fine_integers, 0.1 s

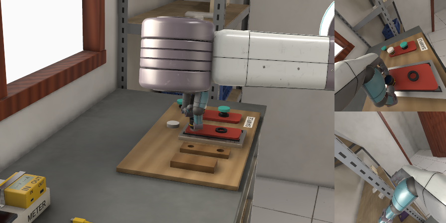R 466 -582 415, 65 -65 -39, -73 -67 -10, 119, tips 21 -14 152, 30 130 154, 6 130 155. L 531 -179 52, 0 0 -100, -27 96 0, 22, tips 25 -29 133, 25 -88 135, 9 -55 93. Camera 485 1124 535, 9 -94 -32, -99 -11 4
46634,-58217,41489,21235,-10121,14660,11900,2138,-1357,15192,2994,12957,15361,577,13025,15452,53075,-17894,5185,4261,-31122,-73,2207,2466,-2866,13296,2532,-8759,13472,876,-5466,9271

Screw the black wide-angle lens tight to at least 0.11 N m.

46676,-58199,41482,21245,-10111,14663,11900,2124,-1353,15192,2996,12954,15362,572,13023,15453,52984,-17864,5185,9032,-30129,17,2171,2476,-2789,13304,2502,-8683,13442,877,-5471,9237
